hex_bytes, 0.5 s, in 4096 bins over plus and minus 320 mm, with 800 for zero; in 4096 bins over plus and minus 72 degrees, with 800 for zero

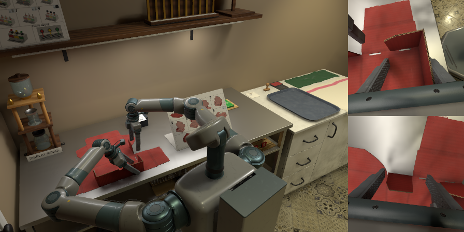R -264 952 1245, -5 100 -4, 46 -1 -89, 104. L -250 993 1084, 51 81 29, 46 3 -89, 85. Base. Camera 1871, -1 52 85, 100 3 0

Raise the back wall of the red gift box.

7BB8C678180881D7FF3F880080080080080080054C7FF7FF7FF
